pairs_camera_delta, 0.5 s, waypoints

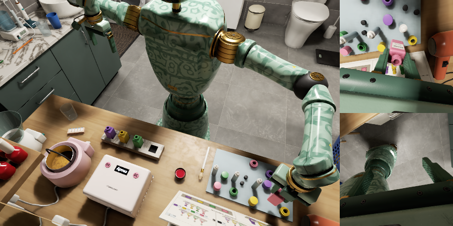R -304 -310 918, 4 61 79, -84 -41 36, 110. L 355 260 636, 4 62 79, 72 53 -45, 32. Base. Camera 805, -4 -61 -79

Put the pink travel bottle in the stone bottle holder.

R: position x=+0 y=+0 z=+0 | L: position x=-82 y=-60 z=-12 rotation rx=+0.2 ry=+0.1 rz=-0.1 grip=-32 | base forward=+0 left=+0 turn_left=+0.0
